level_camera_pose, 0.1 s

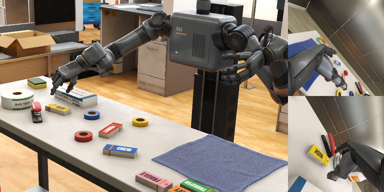R -335 577 1814, -44 88 16, -66 -19 -73, 48, tips 17 2 123, 27 90 125, 6 44 75, -13 41 67. L 295 371 1514, -96 19 20, 14 -29 95, 96, tips 17 13 122, 29 -106 124, 6 -107 125, -18 -107 121. Camera 662, 1 31 95, 100 -3 0
R416644704456588516434481427048t500500500i500500500m500500500r500500500 L574593628404519520514471595096t500500500i500500500m500500500r500500500

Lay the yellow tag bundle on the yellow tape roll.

R415647697448580531436487424048
